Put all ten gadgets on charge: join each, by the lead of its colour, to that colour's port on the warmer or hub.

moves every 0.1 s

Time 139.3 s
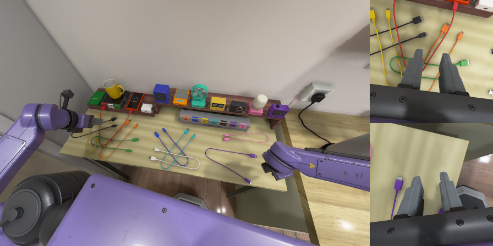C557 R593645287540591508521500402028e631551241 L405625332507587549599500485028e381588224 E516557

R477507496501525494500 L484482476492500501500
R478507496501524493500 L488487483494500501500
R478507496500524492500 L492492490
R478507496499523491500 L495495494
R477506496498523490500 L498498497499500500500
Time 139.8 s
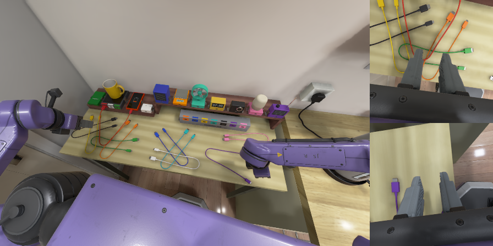C557 R584648286551586493487500401028e622553261 L401621326507590544599500485028e383585220 E516557

R477506496498523490500
R478506496497523489500
R479506497496522489500 L500500500
R479507497495522489500
R479507497495522489500
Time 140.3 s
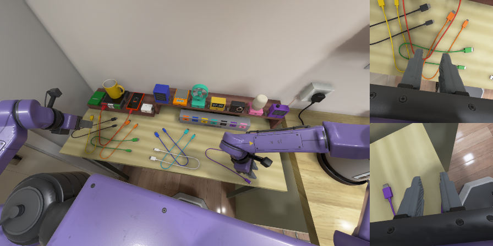C557 R575650284558576472456500410028e610560276 L401620325507590543599500485028e383585220 E516557

R482508497495520491500
R486509498496516493500
R491510499497512496500
R495510499498509498500
R498508499
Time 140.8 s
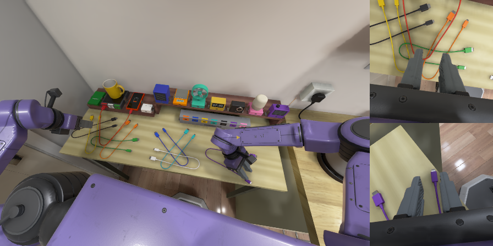C557 R570654284557570456439500421028e603567282 L401620325507590543599500485028e383585220 E516557

R500506499500503500500
R500503500
hold
hold
hold
R504504496500500500508
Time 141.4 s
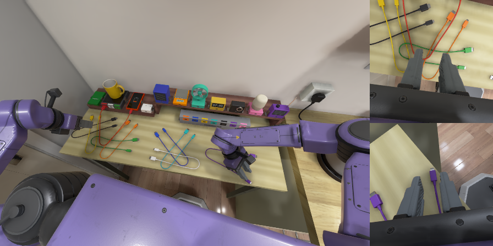C557 R570655284556570455438500422028e603568282 L401620325507590543599500485028e383585220 E516557

R508508493500499500500
R512513489500498500500
R513516489
R511518491500498500500
R507518494
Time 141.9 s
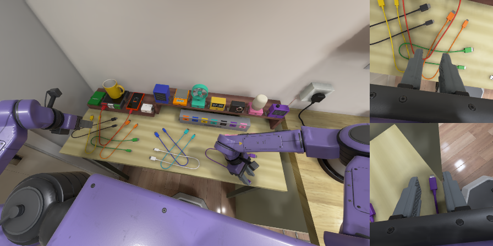C557 R575661280557570456439500421036e605571280 L401620325507590543599500485028e383585220 E516557

R503515498
R501512499
R500508500
hold
hold
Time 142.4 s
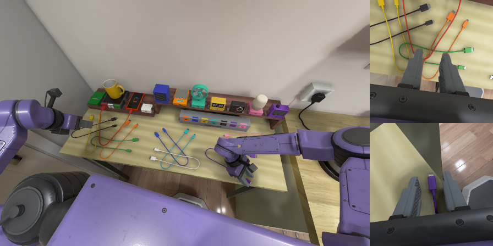C557 R575665280557570457440500420036e605574280 L401620325507590543599500485028e383585220 E516557

hold
R500501500500500500464
hold
hold
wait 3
R501492500
